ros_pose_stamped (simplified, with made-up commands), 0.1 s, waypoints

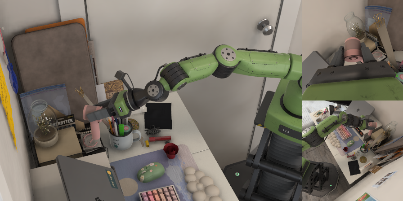R 476 -594 280, 41 -81 -42, -90 -27 -34, 50. Camera 1409 45 1467, -64 -30 -71, -42 91 0
pose: {position: {x: 0.4765, y: -0.5935, z: 0.2802}, orientation: {x: 0.617, y: -0.572, z: 0.505, w: 0.191}}
gripper: {position: 0.0497}

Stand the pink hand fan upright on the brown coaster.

pose: {position: {x: 0.4366, y: -0.5503, z: 0.2802}, orientation: {x: 0.638, y: -0.548, z: 0.513, w: 0.173}}
gripper: {position: 0.0462}
